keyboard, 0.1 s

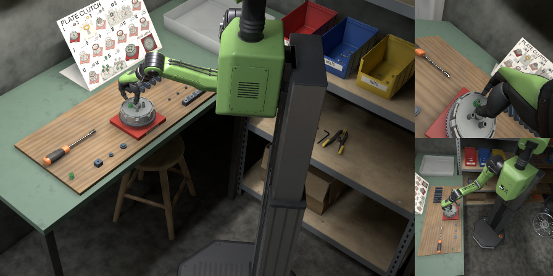R -231 1338 1607, 0 100 1, -83 -1 56, 17, tips 15 23 125, 15 67 125, 7 43 72, -10 40 66. Base. Camera 2317, 3 69 73, 100 -4 0

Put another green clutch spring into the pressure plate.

> r5 x3 thumb 0 3 0 middle 0 0 1
